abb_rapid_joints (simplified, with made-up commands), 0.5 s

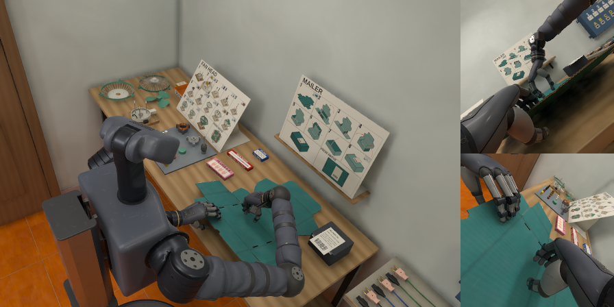R joints 64 22 -72 83 86 -65 -39, 521 17 58, 0 -2 -100, -2 100 -2, 34, tips 15 22 124, 21 71 125, 4 71 126, -12 72 122, -28 74 109. L joints 31 44 -99 134 -56 -83 91, 372 70 56, 67 -15 -73, -71 16 -68, 46, tips 15 -16 125, 21 -78 125, 4 -77 125, -12 -78 122, -28 -80 109. Torso joints 676. Base. Camera -190 -647 1211, 49 57 -66, 81 -58 9
T_ROB_R: MoveAbsJ [63.6,22.0,-72.2,83.4,86.4,-64.9,-38.9], v10, fine, tool0;
T_ROB_R: g_MoveTo 34.3;
T_ROB_R: Set_thumb [15.0,22.0,124.5];
T_ROB_R: Set_index [21.0,71.3,125.4];
T_ROB_R: Set_middle [4.0,71.3,125.5];
T_ROB_R: Set_ring [-12.4,71.7,121.7];
T_ROB_R: Set_little [-27.7,73.7,109.3];
T_ROB_L: MoveAbsJ [30.8,43.6,-99.1,134.4,-56.1,-83.2,91.2], v10, fine, tool0;
T_ROB_L: g_MoveTo 46.4;
T_ROB_L: Set_thumb [14.8,-16.1,124.9];
T_ROB_L: Set_index [20.9,-77.9,125.1];
T_ROB_L: Set_middle [4.1,-77.3,124.8];
T_ROB_L: Set_ring [-12.4,-78.3,121.7];
T_ROB_L: Set_little [-27.6,-79.9,109.5];
Set_torso [676.3];
Set_base [0.0,0.0,0.0];

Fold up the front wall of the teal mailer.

T_ROB_R: MoveAbsJ [60.1,26.0,-74.4,88.9,84.6,-61.3,-37.8], v100, fine, tool0;
T_ROB_R: g_MoveTo 35.0;
T_ROB_R: Set_thumb [15.1,22.4,124.5];
T_ROB_R: Set_index [21.0,71.2,125.4];
T_ROB_R: Set_middle [4.0,70.9,125.5];
T_ROB_R: Set_ring [-12.4,71.5,121.7];
T_ROB_R: Set_little [-27.6,73.9,109.4];
T_ROB_L: MoveAbsJ [30.9,43.3,-98.2,135.4,-54.0,-84.5,89.7], v10, fine, tool0;
T_ROB_L: g_MoveTo 46.5;
T_ROB_L: Set_thumb [15.0,-16.1,124.8];
T_ROB_L: Set_index [20.9,-78.0,125.1];
T_ROB_L: Set_middle [4.1,-77.4,124.8];
T_ROB_L: Set_ring [-12.4,-78.1,121.6];
Set_torso [675.1];
Set_base [0.1,0.0,0.0];
